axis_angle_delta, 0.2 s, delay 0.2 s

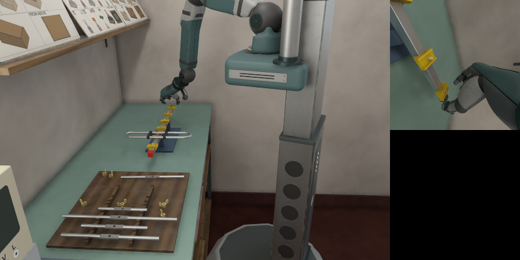R 600 -218 108, 19 -57 -80, 95 31 1, 35, tips 15 13 125, 15 80 125, 6 44 74. Base. Camera -258 1147 623, 43 -82 -39, -89 -46 -3

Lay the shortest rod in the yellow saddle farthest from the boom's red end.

position: 0.1 0.3 0.4; rotation: 0.95 0.32 -0.01 0.6; gripper: 3.0; thumb: 0.0 0.6 0.0; index: 0.0 -0.6 0.0; middle: 0.0 0.0 0.0
base: 0.0 0.0 0.0
